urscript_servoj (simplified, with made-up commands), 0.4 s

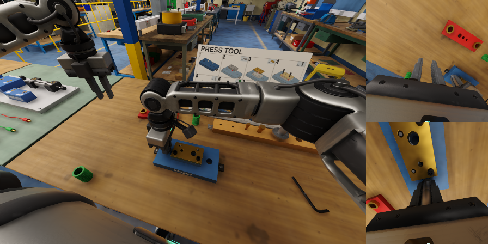R joints 88 -13 -94 84 88 -86 5, 316 153 46, 0 0 -100, -100 -5 0, 19. L joints 113 80 -95 112 -80 105 -123, 360 380 183, 0 0 -100, 41 -91 0, 22. Torso joints 413. Base. Head 19 46. Camera 116 25 408, 66 22 -72, 32 -95 0
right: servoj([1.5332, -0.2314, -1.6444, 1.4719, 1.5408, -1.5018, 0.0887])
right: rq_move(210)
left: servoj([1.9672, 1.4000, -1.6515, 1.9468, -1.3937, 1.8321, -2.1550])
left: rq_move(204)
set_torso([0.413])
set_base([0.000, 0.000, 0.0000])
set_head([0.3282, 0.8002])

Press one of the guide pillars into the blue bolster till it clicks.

right: servoj([1.5057, -0.2380, -1.6786, 1.4531, 1.5212, -1.4725, 0.0804])
right: rq_move(255)
left: servoj([2.0310, 1.3966, -1.7284, 1.9383, -1.3882, 1.8169, -2.1641])
set_head([0.3298, 0.7994])
